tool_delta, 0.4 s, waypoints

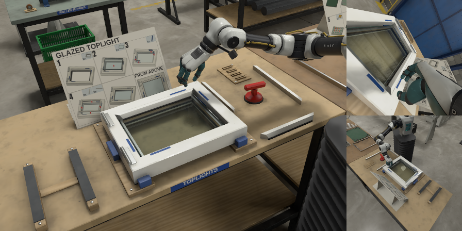R 25 685 1094, -21 95 22, -82 -5 -57, 34, tips 15 23 124, 24 71 125, 7 72 125, -10 40 66, -21 39 59. Base. Camera 1697, -4 61 79, 100 6 0

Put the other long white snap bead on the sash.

R500485497503499480501t500500500i500500500m500500500r500499499l500500500 B500500500
